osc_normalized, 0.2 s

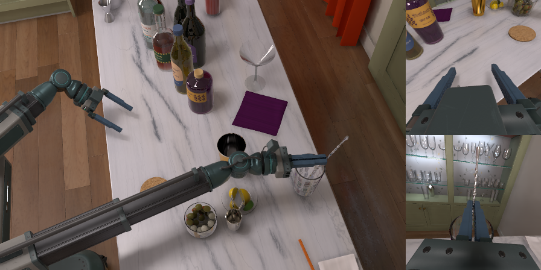R 1098 -6 178, 99 -12 -7, -12 -99 2, 4. L 546 355 61, 72 -41 -56, -49 -87 0, 80. Camera 691 -594 1343, 7 54 -84, 98 -20 -5

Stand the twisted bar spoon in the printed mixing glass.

[0.000, 0.000, 0.000, 0.000, 0.000, 0.000, 0.51, 0.000, 0.000, 0.000, 0.000, 0.000, 0.000, -1.00]
